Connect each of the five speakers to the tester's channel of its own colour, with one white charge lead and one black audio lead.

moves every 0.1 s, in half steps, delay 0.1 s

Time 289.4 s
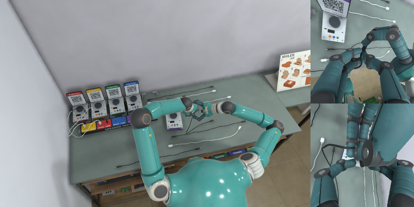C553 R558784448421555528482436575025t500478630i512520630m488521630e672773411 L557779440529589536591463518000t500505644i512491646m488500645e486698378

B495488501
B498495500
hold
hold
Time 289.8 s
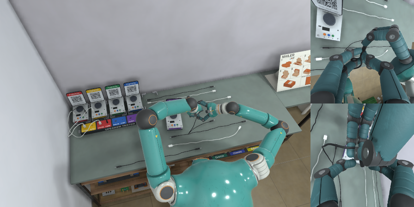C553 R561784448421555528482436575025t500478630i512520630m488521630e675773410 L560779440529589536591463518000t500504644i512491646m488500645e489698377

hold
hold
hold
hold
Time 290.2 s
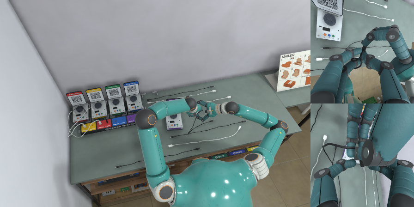C553 R561784448421555528482436575025t500478630i512520630m488521630e675773410 L560779440529589536591463518000t500504644i512491646m488500645e489698377

hold
R522510511500500498500 L494496502500500498500
R543520521498500496500 L490492502500498496500
R553530527492502484500 L488492502498498490500
R555536529487502474500 L486492504498498486500
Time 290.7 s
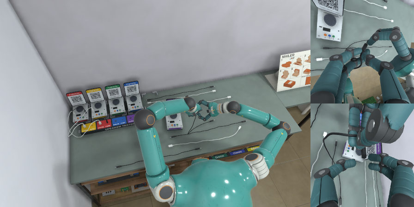C553 R567787451423557527480438576025t500478630i512520630m488521630e679771407 L559778440531588536590461519000t500504644i512491646m488500645e485699376

R553542527485502468500 L484494504498498486500
R551546525485504466500t500496500i500504500m500504500 L486492504498496486500
R551548523485506468500t500494500i500507500m500506500 L488492502498496486500
R549552521485504468500t500494500m500506500 L488492502496498486500
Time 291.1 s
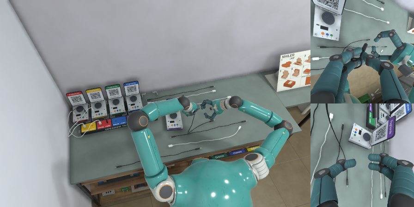C553 R578795456437575522470451582026t500478630i512521630m488521630e678769408 L556777441539585536585452521000t500504644i512491646m488500645e480701376

R545554521485504466500 L486494504496498486500
R541556521487506466500 L486494504496498486500
R540558519487506466500 L488494502496498486500
R540560515487504466500 L488492502496498484500
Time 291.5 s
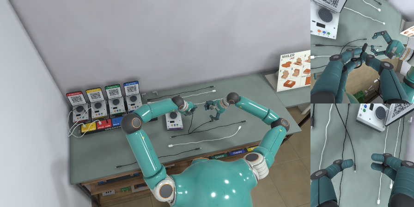C553 R588808461458590515463469588038t500472629i512527630m488527631e674769412 L553775441547581535579444524000t500504644i512491646m488500645e472705375

R538562515487504468500 L488492504496498484500
R534564515487506468500 L486492504496498486500
R532564513489506466500 L486492504496498486500
R528566511491504468500 L488492504496498486500
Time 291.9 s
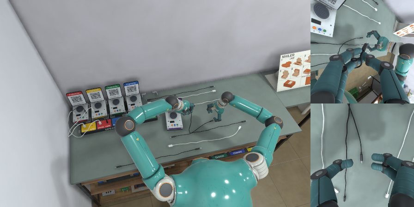C553 R597822464482598506461488591038t500472630i512527630m488527631e668771417 L551773442555576533572436527000t500504644i512491646m488500645e465710374

R518558508493502478500 L488494502498498490500
R510548504496502488500 L490494502500500494500
R506526500
hold
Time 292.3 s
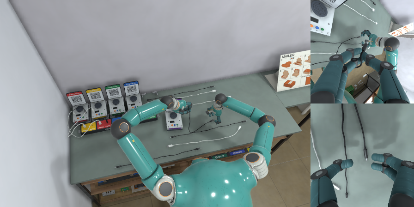C553 R602835465500600500463500593038t500472630i512527630m488527631e661776420 L548771443561572533566431528000t500504644i512491646m488500645e460714373

R500500500500500500500
hold
hold
R498524512500488500500t500506500i500496500m500496500
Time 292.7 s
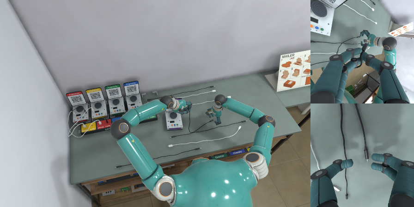C553 R603836465500600500463500593038t500472630i512527630m488527631e661776420 L548771443561572533567431528000t500504644i512491646m488500645e460714373

R497546522500478500500i500495500m500495500
R500548516500484500500
R500532506t500498500i500500501m500499500
R500520502t500500499i500499499m500499499
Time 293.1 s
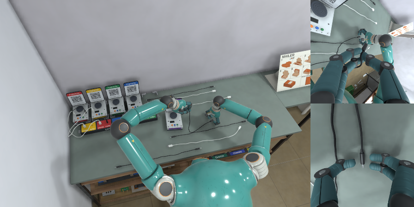C553 R602844469500600500453500588028t500477630i512523630m488523630e659779421 L548771443561572533567431528000t500504644i512491646m488500645e460714373

R500514500t500501500i500498500m500498500
R500510498t500501499
Rt500504498i500495499m500495499
Rt500507497i500493498m500493498
